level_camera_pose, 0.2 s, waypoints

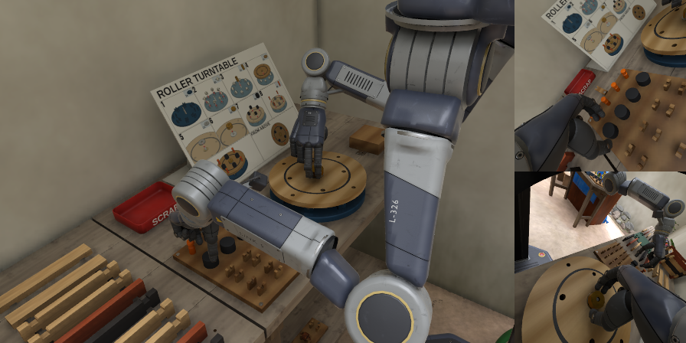R 90 540 859, 0 100 0, -29 0 -96, 36, tips 15 21 124, 24 72 125, 6 73 125, -10 40 66, -22 39 60. L -148 554 626, 0 100 0, 43 0 -90, 42, tips 15 -19 125, 24 -75 125, 7 -76 125, -10 -40 66, -21 -39 60. Base. Camera 1413, -5 53 85, 100 9 0
R523635465500600500471500404036t500500500i500500500m500500500r500500500l500500500 L463638407500600500543500410042t500500500i500500500m500500500r500500500l500500500 B500500500

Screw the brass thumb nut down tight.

R523635465500600500490500401036 L463638406500600500543500410042r500500499l500499500
